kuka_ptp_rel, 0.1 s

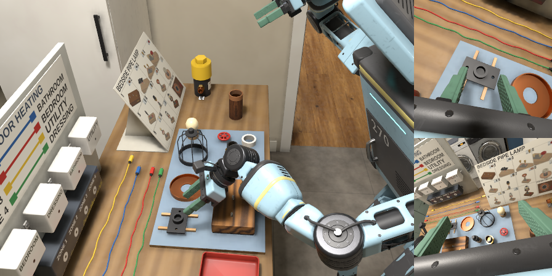R joints 51 86 27 138 85 -93 -118, 363 -391 447, 87 -4 -50, -17 -96 -21, 110. L joints 91 7 -79 77 -151 74 67, 651 -26 97, 70 -6 -71, -9 -100 0, 50. Torso joints 460. Base. Camera 680 700 927, -10 -76 -64, -99 16 -4

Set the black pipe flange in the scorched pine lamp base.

R: PTP_REL {A1 -0.02, A2 -0.05, A3 -0.01, A4 0.03, A5 -0.03, A6 -0.04, A7 0.00}
L: PTP_REL {A1 -0.21, A2 -0.46, A3 -0.47, A4 -1.44, A5 -0.11, A6 -1.14, A7 -0.02}
